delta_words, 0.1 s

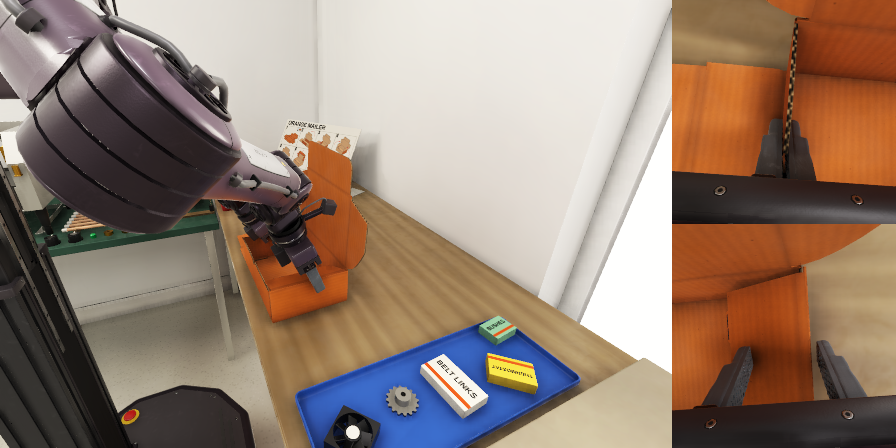R -47 392 568, 28 92 26, 45 11 -88, 57. L -144 440 779, 48 85 23, 44 0 -90, 2. Base. Camera 465, 0 43 90, 100 -1 0

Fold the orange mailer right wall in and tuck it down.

R right 1 down 21 near 2 tipnear 4 tipright 4 close 14 L right 1 down 2 tipaway 0 close 2 B500500500
